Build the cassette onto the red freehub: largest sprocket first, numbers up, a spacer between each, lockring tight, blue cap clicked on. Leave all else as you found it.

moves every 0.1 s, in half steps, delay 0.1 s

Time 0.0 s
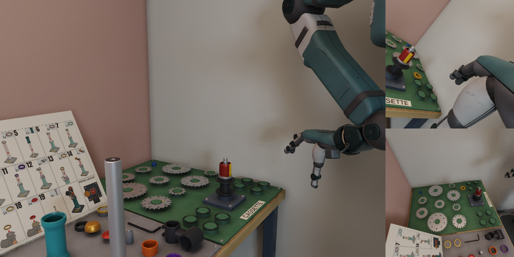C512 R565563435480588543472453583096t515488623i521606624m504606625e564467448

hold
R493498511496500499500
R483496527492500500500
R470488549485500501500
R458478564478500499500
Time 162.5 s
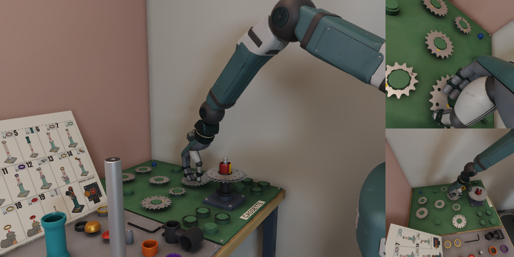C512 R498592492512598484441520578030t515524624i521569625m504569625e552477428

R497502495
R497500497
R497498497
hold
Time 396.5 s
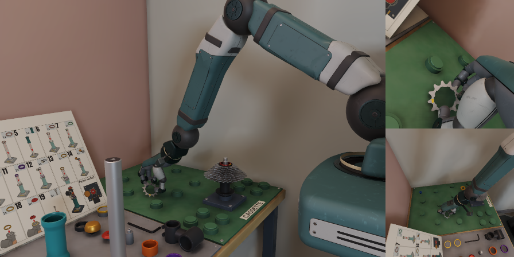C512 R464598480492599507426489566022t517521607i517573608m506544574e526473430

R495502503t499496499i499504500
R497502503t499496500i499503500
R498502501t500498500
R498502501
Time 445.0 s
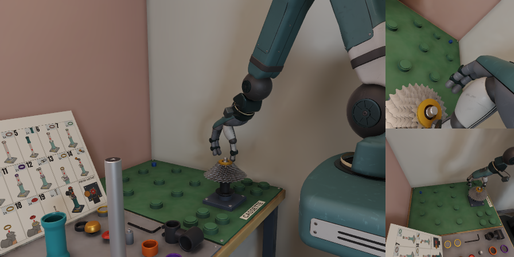C512 R519567469500600499447500585069t507498623i521582625m504582625e563440407

R483502484502494500500t506509501
R478498489500494500500t509517502
R474500488500492500500t507516502
R471500485500492500500
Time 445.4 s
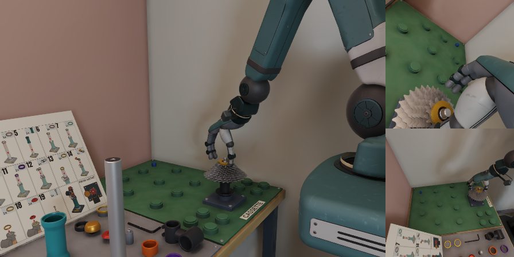C512 R515568467500600500443500582060t513507624i521582625m504582625e562441407

R470498489500492500500t502506500
R469500499500494500500
R477500509t501501500
R489500514
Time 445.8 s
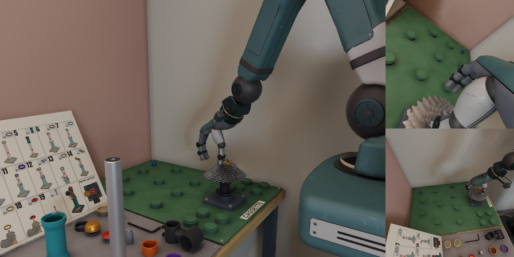C512 R509568467500600500439500579055t515512624i521582625m504582625e560441408

R503500515500504500500
R513500513500506500500
R513500513
R507500514500502500500t498500500
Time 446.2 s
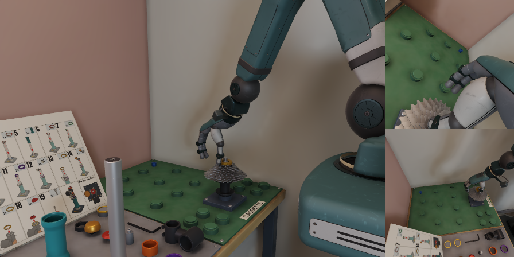C512 R511567469500600500441500581055t519512625i521582625m504582625e560442409

R503502515500502500500
R500502516t493501499
R499502514t490504499
R499502514502500500500
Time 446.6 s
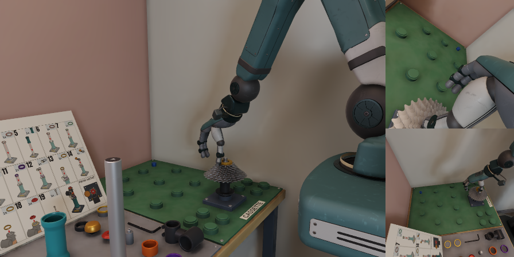C512 R511567472500600499443501582060t523507624i521582625m504582625e560442410

R499502514502500500500t487507500
R496502516t486509500
R496502516502500500500t485512500
R497502514t481516499
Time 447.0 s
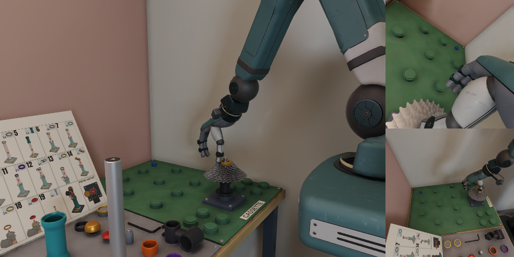C512 R511568473500600499444501583066t527501624i521582625m504582625e559443411

R497502514t479519499
R497502514t478521499
R495502513t476524498
Rt474527498
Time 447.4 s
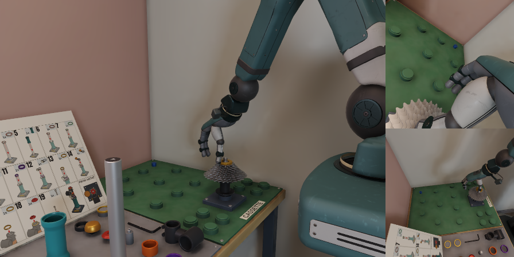C512 R511568474500600499445501584067t530500623i521582625m504582625e559443412

R493500511t473529497
Rt473531497
Rt472533496
Rt471535496
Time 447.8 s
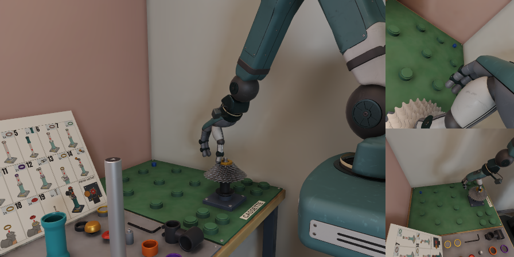C512 R512568475500600499446501584066t531501623i521582625m504582625e559443412

R487498501t471536495
R484496488504490501500t471537494
R478494479504488501500t471536493
R476496470502486499500t473530492
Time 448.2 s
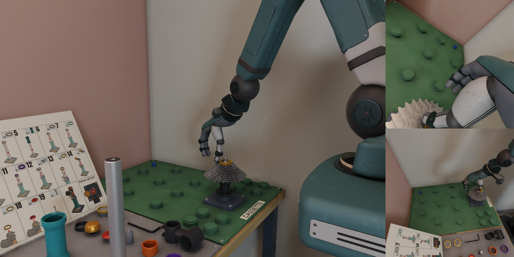C512 R511567473499600499444500583036t507531621i521582625m504582625e560442410

R482502461500488498500t501491502
R490504463500492500500t508478506
R499506479t513476506
R502504500500500500500t506486502
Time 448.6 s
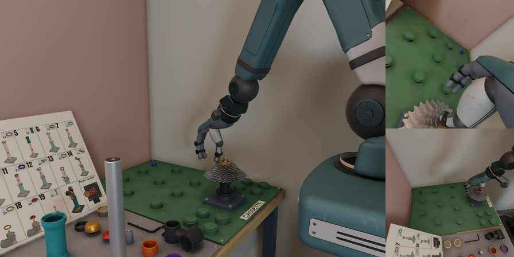C512 R509567467499600500439500580048t510519624i521582625m504582625e559441408

R508500512500504500500t505492501
R513500515500506500500
R513500515t503497500
R509500514500504500500t500498500
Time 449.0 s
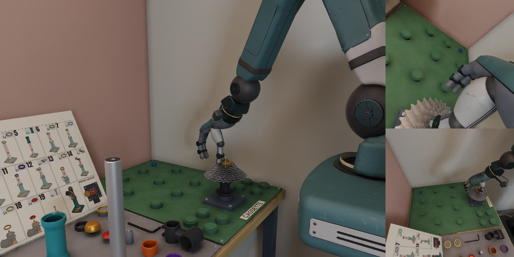C512 R511568469499600499442500581055t519512624i521582625m504582625e560442409

R503502515
R501502515t494500500
R499502514t492501500
R499502514502500500500t490504500
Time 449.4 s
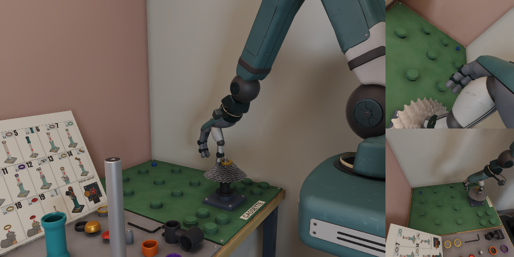C512 R511567472500600499443501582060t523507624i521582625m504582625e560442410

R499502514t488505500
R499504514502500500500t487508500
R499504514t486510500
R499502514t482514499
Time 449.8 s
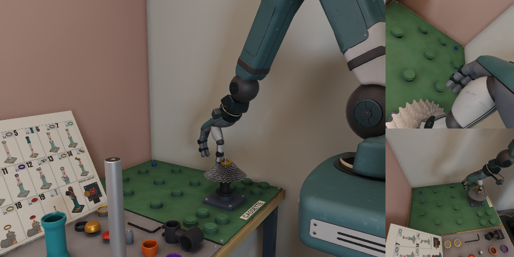C512 R511567474499600499445500583065t527502624i521582625m504582625e559443411

R497502514502498500500t480516499
R497502514502498500500t478518499
Rt477521499
R495502511t475524498
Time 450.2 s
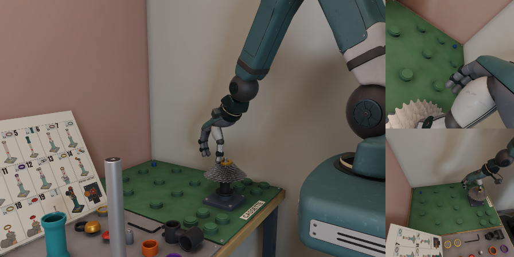C512 R511568475499600498446501584067t530500623i521582625m504582625e559443412

Rt473526498
Rt471529497
Rt471531497
Rt471533496
Rt471534495
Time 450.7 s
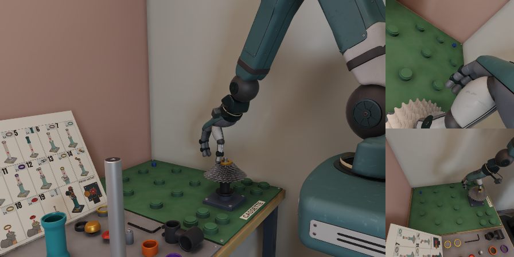C512 R512568475499600498447501585066t531501623i521582625m504582625e559443412

Rt471536495
R488500506t470537494
R485496494504490501500t471538494
R479494483504488499500t472538493
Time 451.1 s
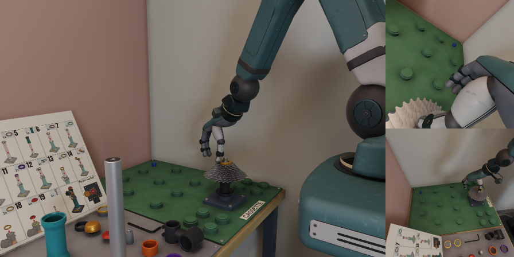C512 R512567473499600498446501584060t528507624i521582625m504582625e560443411

R475494476504486499500t473536492
R477494466502486498500t499506499i500492500m500492500
R483474476502492500500t510492505i500496500m500498500
R492462506503500503500t511484506i500499500
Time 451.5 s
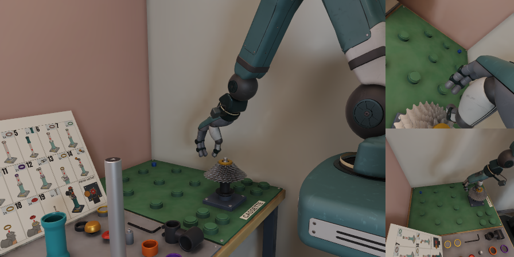C512 R508565469500600500440500580026t507536620i521577625m504577625e560441407

R493472550507506506500t508487504i500496500m500495500
R485490583509508506500m500495500
R466512593507506504500
R450528591i500496500m500496500
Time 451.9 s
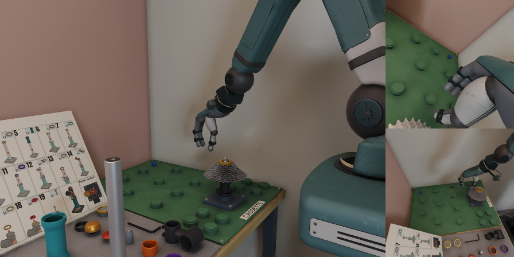C512 R504562484496600505444494582035t515524624i521573625m505574625e558444413

R440536589503500503500t501510498i500494499m500497499
R439536586t500499500i500499500m500499500
R437536586t500503500i500498500m500499500
R435536586503498503500t499495501i500501501
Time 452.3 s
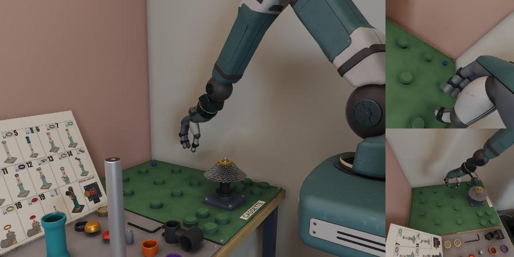C512 R491569502495600505444493582029t515527624i521570625m505572625e548455428

R436536584
R436536584503500503500
R437536584503500503500
R437538586
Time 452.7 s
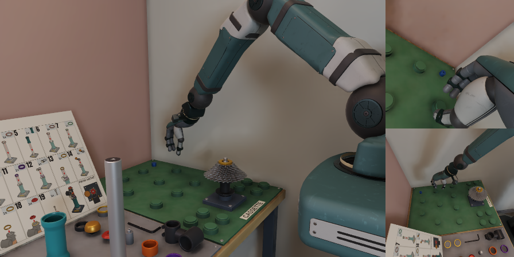C512 R478577520494600507443491582032t515524624i521570626m505571625e539471439

R435538586503498503500
R434536583
R436534580503500503500
R444532575503500503500
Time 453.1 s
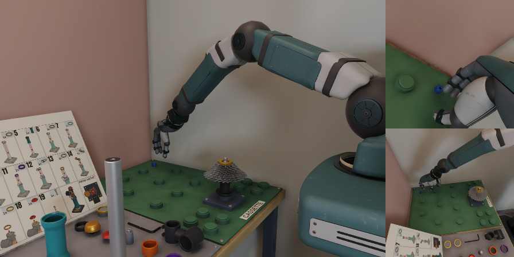C512 R464584538494599508443490582032t515524624i521570626m505571625e532494449

R456526558
R471516536
R486508517
hold
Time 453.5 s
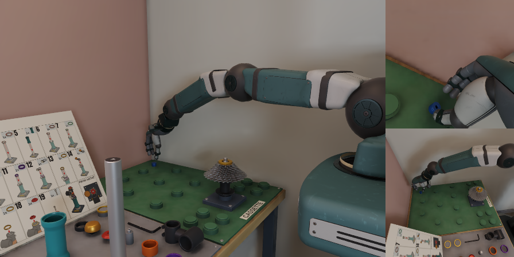C512 R457588547493599509443489581032t515524624i521570626m505571625e530515452

hold
R500500500502500500500
hold
hold
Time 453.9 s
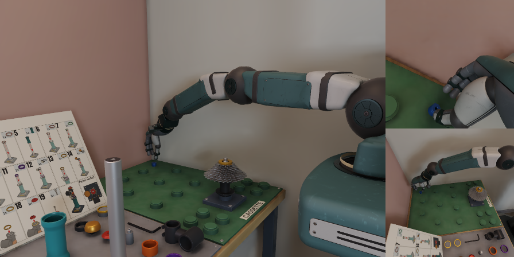C512 R457588547493599510443488581032t515524624i521570626m505571625e530514452

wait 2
R501498502
R505498503
R503500503
hold
R500500500
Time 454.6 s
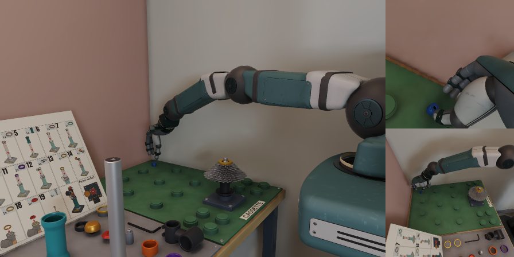C512 R458588548493599510443488581032t515524624i521570626m505571625e530515452

hold
R500502500
R500516502
R498530501
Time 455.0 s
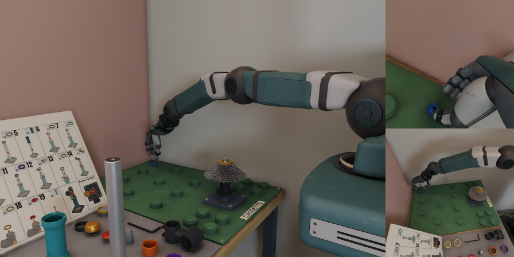C512 R458589548493599510443488581032t515524624i521570626m505571625e530516452

R498534501
R498528500
R500522500
R500518500
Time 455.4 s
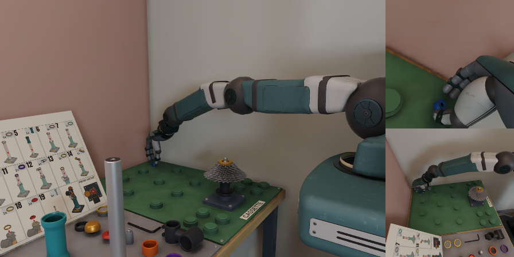C512 R458595548493599510443488581032t515524624i521570626m505571625e530523452

R500512502
hold
R500502500
hold
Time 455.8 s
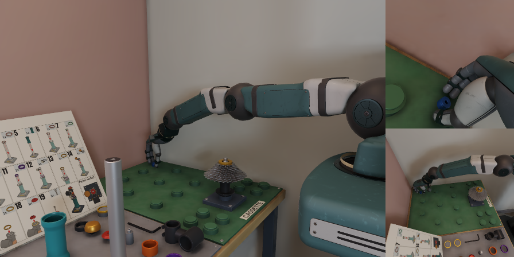C512 R457597548493599510443488581032t515523624i521570626m505571625e530525452

Rt500504501i500494500m500496501
hold
Rt500505500i500494500m500495500
Rt500506500i500494500m500494500
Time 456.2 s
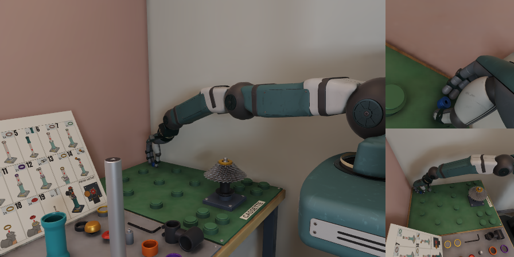C512 R457597548493599510443488581026t515526625i521565626m505567626e530524452

Rt500506500i500494500m500494500
Rt500505500i500494500m500495500
Rt500506500i500493500m500494500
Rt500502499i500498499m500494499
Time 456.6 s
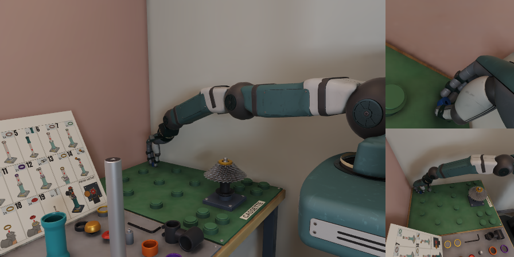C512 R457597548493599510443488581015t515531625i521559626m505561626e530524452

Rt500504499i500497499m500499499
Rt501508497i500495498m500499498
Rt501511497i500494498m500499498
Rm500497499
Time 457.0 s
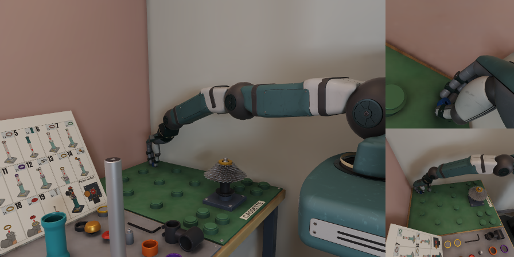C512 R457597548493599510443488581012t515532625i521558626m504560625e530525452

hold
hold
hold
hold
R500502502
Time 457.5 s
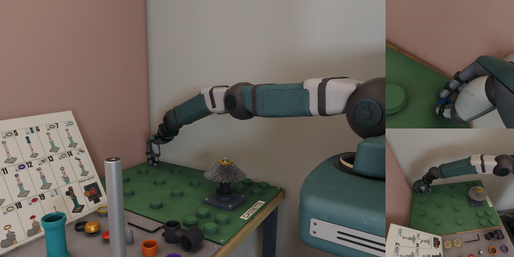C512 R457597548493599510443488581011t515533624i522557625m504560626e530525452

hold
hold
R503476497
R506450493
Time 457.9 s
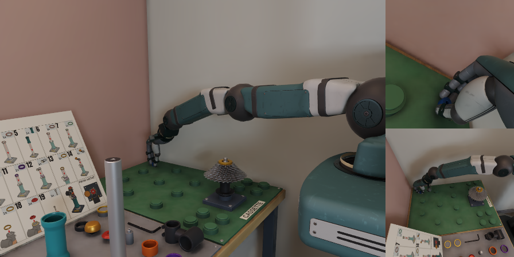C512 R457597548493599510443488581011t515533624i522557625m504560626e530522452

R517438479
R530446460t500507498
R545454439t500506499i499496499
R557460423499500498500
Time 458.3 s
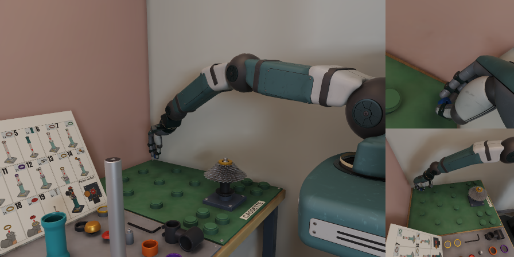C512 R462585542492599510443487581011t515533624i522557625m504560626e532495449

R565464414t500508498
R565466414497500497500t501509497i499495498
R563468416
R563466416497500497500i500495498
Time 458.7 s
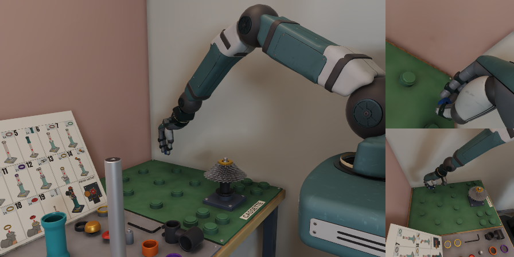C512 R475577524493599510443488581011t515533624i521557625m504560626e539471440

R564466416m500496498
R564466416497500497500
R563466416
R563466416497502497500
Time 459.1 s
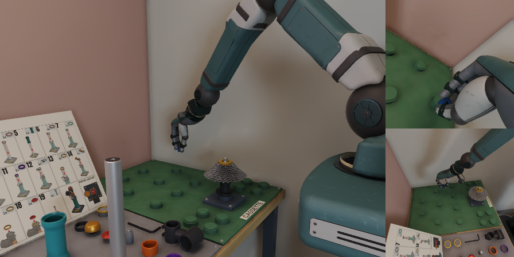C512 R488569506494599509443489581011t515532624i521557625m504560625e548455428

R563466416
R562466418497502497500
R562468418
R562470420
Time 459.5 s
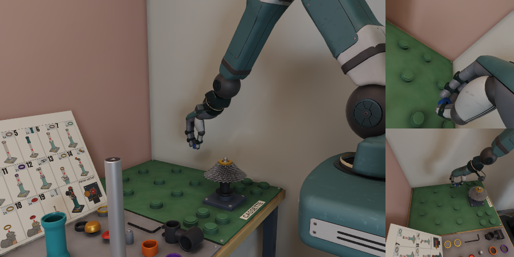C512 R502562488494599508444490582011t515532624i521557625m504560625e558444413

R556476427
R547486437497502497500
R542494444
R541500448
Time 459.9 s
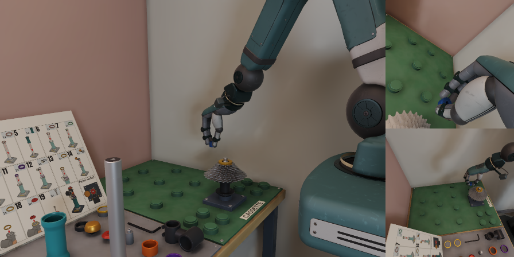C512 R513557473495600507444491582011t515532624i521557625m504560625e567438401

R533508456
R524514469
R512522484
R503524495
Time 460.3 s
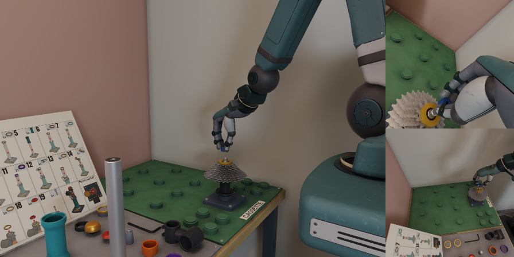C512 R519559465495600507444491583011t515532624i521557625m504560625e569437398

R500516498
hold
hold
Rt499508498
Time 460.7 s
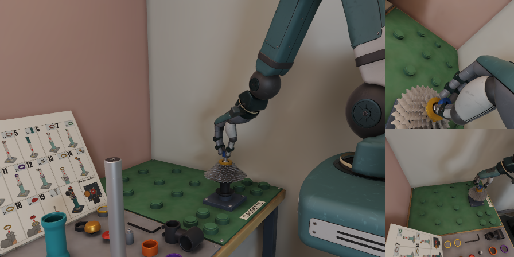C512 R519562464496600507444492583011t515532624i521557625m504560625e568438399

hold
hold
R500504502
R500508502
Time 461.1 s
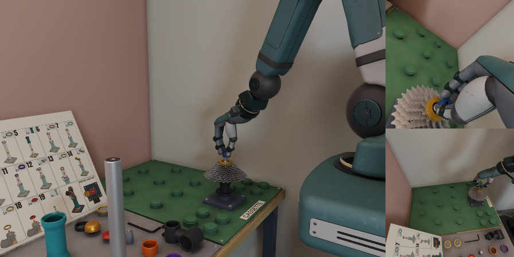C512 R519562464496600507444492583011t514532624i521557625m504560625e567438400

R500510502
R500510500
R500510500
R500510500
